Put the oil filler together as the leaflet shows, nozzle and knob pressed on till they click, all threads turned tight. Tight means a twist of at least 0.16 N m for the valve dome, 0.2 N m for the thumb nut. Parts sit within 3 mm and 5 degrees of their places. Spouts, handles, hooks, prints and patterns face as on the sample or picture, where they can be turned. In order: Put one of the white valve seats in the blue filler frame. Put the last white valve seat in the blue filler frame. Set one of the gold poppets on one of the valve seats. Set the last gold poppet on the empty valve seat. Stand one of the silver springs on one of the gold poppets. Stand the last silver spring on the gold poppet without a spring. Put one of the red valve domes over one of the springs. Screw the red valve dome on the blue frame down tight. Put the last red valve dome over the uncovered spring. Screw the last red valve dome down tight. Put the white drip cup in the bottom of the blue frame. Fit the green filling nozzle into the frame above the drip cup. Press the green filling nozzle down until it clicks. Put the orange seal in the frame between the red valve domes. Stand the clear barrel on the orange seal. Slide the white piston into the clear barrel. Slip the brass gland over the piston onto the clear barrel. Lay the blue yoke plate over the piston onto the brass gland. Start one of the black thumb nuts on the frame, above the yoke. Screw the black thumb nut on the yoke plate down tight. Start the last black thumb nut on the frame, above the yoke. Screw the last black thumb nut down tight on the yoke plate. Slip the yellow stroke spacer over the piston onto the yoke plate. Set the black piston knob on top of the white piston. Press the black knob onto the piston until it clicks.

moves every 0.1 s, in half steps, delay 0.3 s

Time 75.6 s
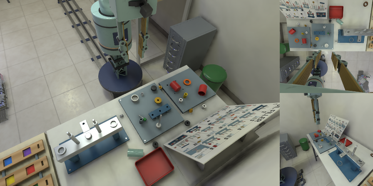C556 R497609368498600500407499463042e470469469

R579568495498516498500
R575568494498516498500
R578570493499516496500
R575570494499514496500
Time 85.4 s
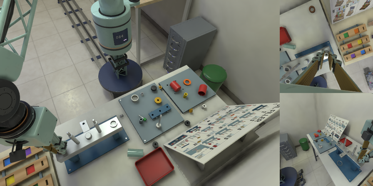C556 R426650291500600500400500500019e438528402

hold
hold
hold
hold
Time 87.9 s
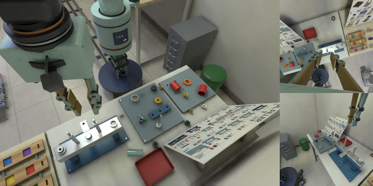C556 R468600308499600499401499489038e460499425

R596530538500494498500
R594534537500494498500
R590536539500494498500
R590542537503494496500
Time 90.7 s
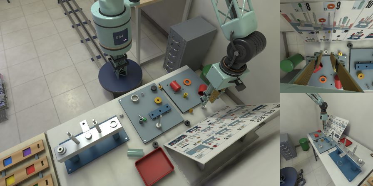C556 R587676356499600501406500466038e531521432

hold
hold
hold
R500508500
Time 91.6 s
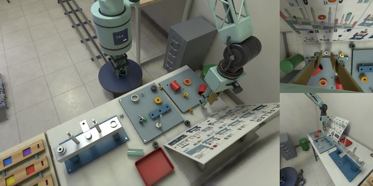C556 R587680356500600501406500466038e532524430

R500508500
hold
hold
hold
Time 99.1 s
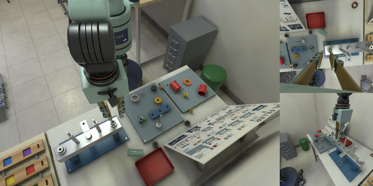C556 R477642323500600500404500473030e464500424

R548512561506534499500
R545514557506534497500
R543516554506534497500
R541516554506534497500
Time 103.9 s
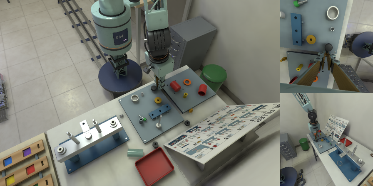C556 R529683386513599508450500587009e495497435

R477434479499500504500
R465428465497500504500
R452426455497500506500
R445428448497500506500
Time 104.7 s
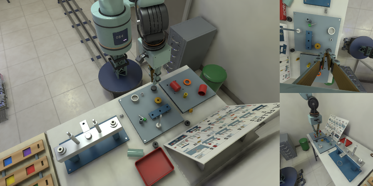C556 R518658376510599505450500587009e484486446

R434444440494500511500
R436448439494500511500
R434450436492500511500
R434454434492500513500
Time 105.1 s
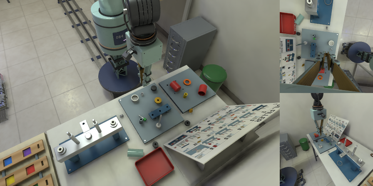C556 R503643362503600502450500587009e476482448

R430454434494500513500
R430458434492500513500
R430460434492500513500
R430460434492500513500
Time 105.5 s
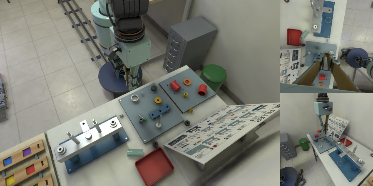C556 R488631348496600498450500587009e470483446

R429462432492500513500
R427466429492500513500
R429470430492498513500
R427476429492498513500
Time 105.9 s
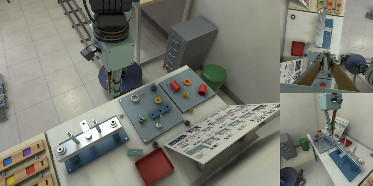C556 R472622333488599494450500587009e466485442

R425478429490500511500
R425486427490500511500
R423494427492500511500
R427504429492500511500
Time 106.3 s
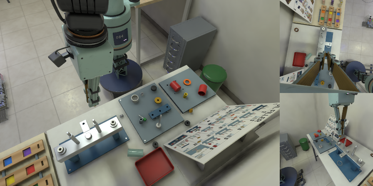C556 R456615318481598490450499587009e461490435

R427516431492498511500
R438532441493498509500
R449546448493500507500
R463562461493500507500
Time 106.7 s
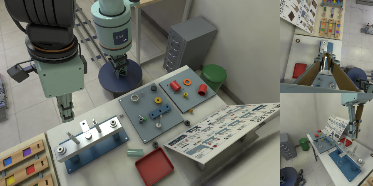C556 R441614305476596487450499587009e457496428

R476572472
R486572484495498505500
R493566493495498505500
R500554498
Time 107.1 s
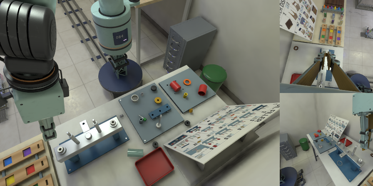C556 R429625293472595485450499587009e452507417

R502542500
R500530500
R502516500
R502506500
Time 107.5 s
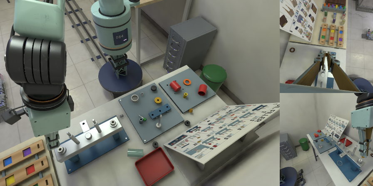C556 R428637291469594483450499586009e453511414

hold
hold
R500502500
R500504500
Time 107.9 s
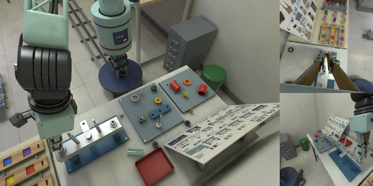C556 R428640291469593482450500586009e453512413

R500508500500500498500
R500510500
R498510500
R500512500
R500512500
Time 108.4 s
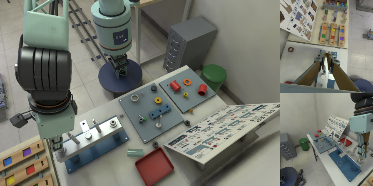C556 R428642291470594482450500586009e452512413

R500512500
R500510500
R500510500
R500512500
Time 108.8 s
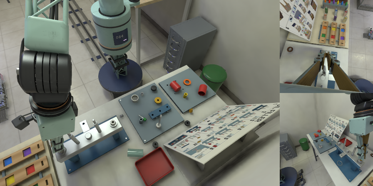C556 R428644291470594482450500586009e452513412

hold
hold
hold
R500500500
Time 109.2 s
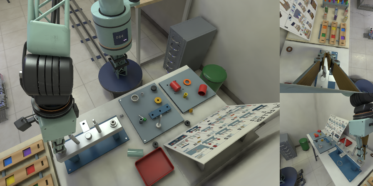C556 R428646291470594482450500586009e452514412

hold
hold
hold
R500500500500500500511
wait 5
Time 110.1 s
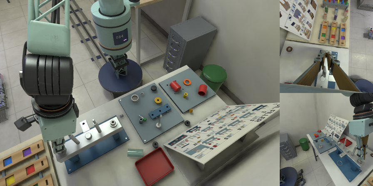C556 R428646291470594482450500586015e452514412

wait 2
R502498500500500500508
R504494503
R507482505
R511466506
R517448508
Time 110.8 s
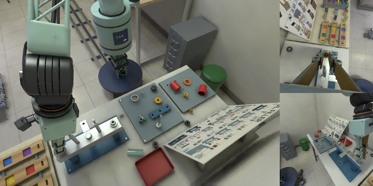C556 R428645291470594482450500586028e453513412

R522434513
R530420516502500498500
R540412520505498497500
R549414525505498497500
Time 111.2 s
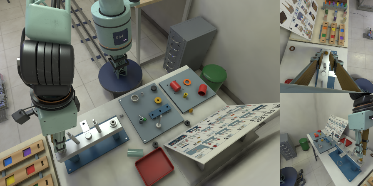C556 R431637293470594482449500586028e454510415

R559422528505498497500
R573436530505498495500
R582450534505498495500
R590468539505498495500
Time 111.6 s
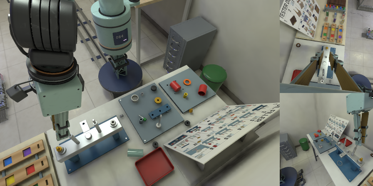C556 R440618298472594483448500585028e457501423

R595482540505498495500
R597498540507498495500
R597508540507498493500
R598518538507498493500
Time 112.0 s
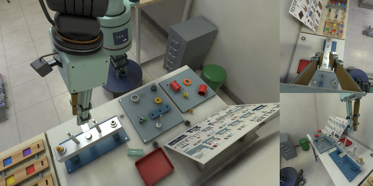C556 R461608307476596484446501584028e466493432

R595526540507496493500
R596534538507496491500
R592534537505496491500
R590540535505496491500
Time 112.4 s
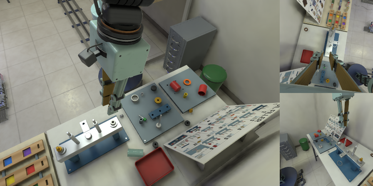C556 R480610314479597487445499583028e473492435

R590544535507496491500
R590546535507496491500
R588548534505496491500
R586550534505498491500
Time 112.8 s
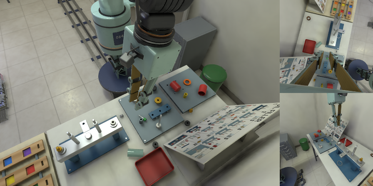C556 R503620324485598490442499581028e483493436

R584552534505496491500
R582556534505496493500
R582556532505496493500
R582560532505498491500
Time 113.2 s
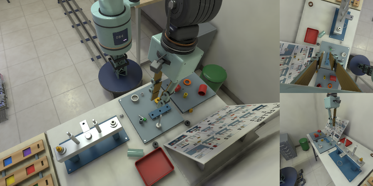C556 R522631331490599494440499580028e492496436

R578562531503498490500
R576562531503496492500
R577562529503496492500
R577568529503498492500
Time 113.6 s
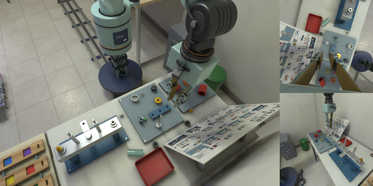C556 R540644338494600496438499579028e501501434

R573568528503498494500
R565566525503498494500
R556564520501498494500
R544558516
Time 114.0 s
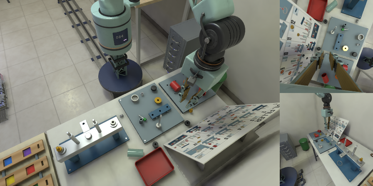C556 R557658345497600499436499577028e512508432

R535552513501500496500
R519544509501500496500
R508538503
R502524500
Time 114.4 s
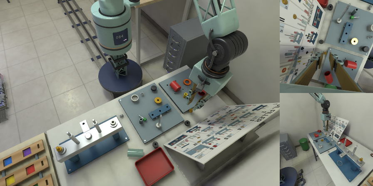C556 R566670348498600500436499577028e518514430

R500516500
R500508502
R500502500
hold
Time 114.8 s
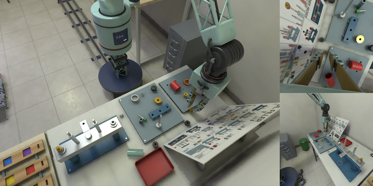C556 R568677349499600500436500577028e521518428

hold
hold
R500506500
R500514500
R502522500
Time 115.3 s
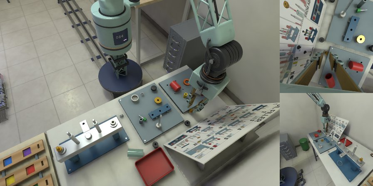C556 R568678349500600500436500577028e520519427

R502526500
R500520500
R500514500
hold
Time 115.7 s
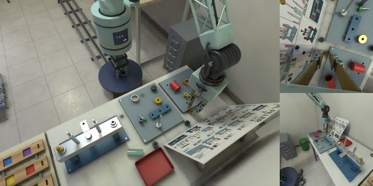C556 R568681349500600500436500577028e521520426

R500502500
hold
hold
R500502500500500498479
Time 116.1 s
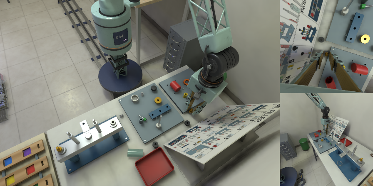C556 R568684349500600500436500577028e522522425

hold
hold
hold
hold
hold
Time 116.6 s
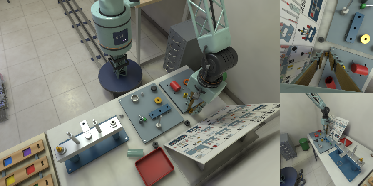C556 R568684349500600500436500577020e521522425

R500498500
R500492500500500502497
R500484500
R496472499
R486458496
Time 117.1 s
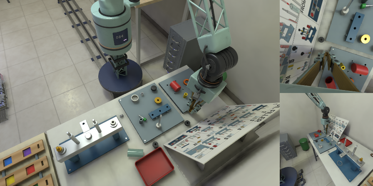C556 R568684349500600500436500577009e521522425

R469446490
R450440483
R429438476
R419438473502500500500
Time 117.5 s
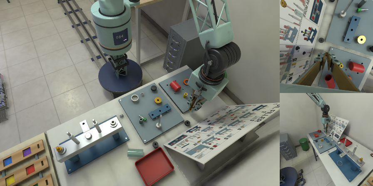C556 R567678349500600499436500577009e520518427

R413442470
R411446469
R407448469
R407450469
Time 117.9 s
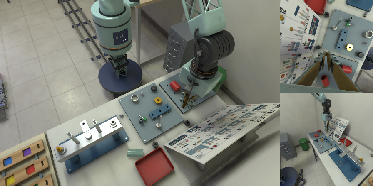C556 R553664344500600499436501577009e509510429

R405454469
R405456469
R403458468
R403460468
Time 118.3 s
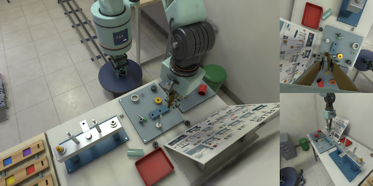C556 R533653337501600500436501576009e495503429

R403460468
R404464466500500502500
R404470466
R403474468
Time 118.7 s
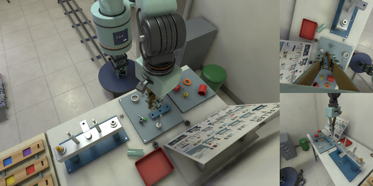C556 R509642329501600500436500577009e480499428

R411480471
R423488473
R436500479
R448510483
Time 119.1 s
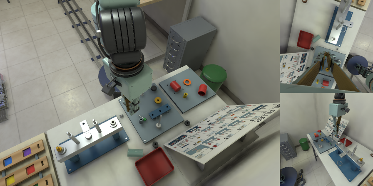C556 R487635322501600500435501576009e468499426

R467522489
R485532494
R496528499
R500518500
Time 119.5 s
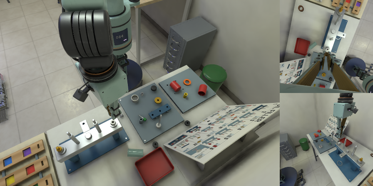C556 R474636318501600500435500576009e463501423

hold
hold
hold
R500500500
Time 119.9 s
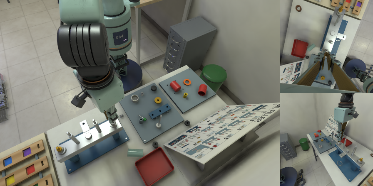C556 R473641318500600500436500576009e463502422

R500504500
R500506502
R500510502
R500510500
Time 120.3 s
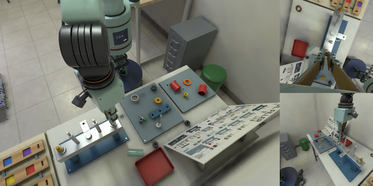C556 R473641318500600500436500576009e463502422

R500512500
R500510500
R500510500
R500512500
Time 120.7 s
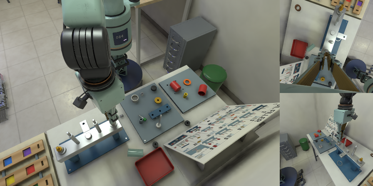C556 R473643318500600500436500576009e463503421

R500512500
R500508500
hold
hold
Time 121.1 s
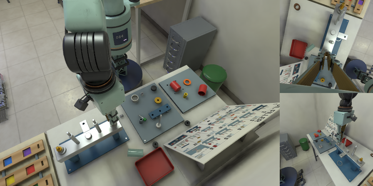C556 R473646318500600500436500576009e463504421

R500502500500500500511
hold
hold
hold
hold
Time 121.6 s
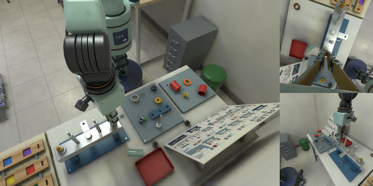C556 R473646318500600500436500576010e463504420

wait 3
R500494500500500500513
R500488500
R500476500
R500466502
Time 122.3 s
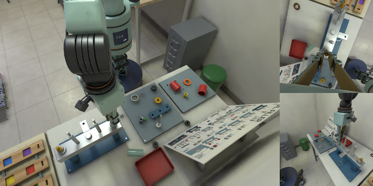C556 R473646318500600500436500576020e463504420

R501462506498500502500
R507466511495500505500
R513482522495502509500
R518500533494502511500
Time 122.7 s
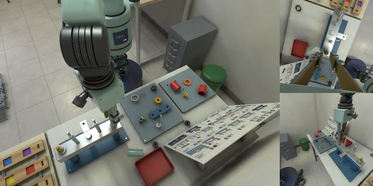C556 R473641318500600500436500576033e463502422

R522520543490502515500
R524532548487502518500
R525542550485504522500
R524548548482504526500
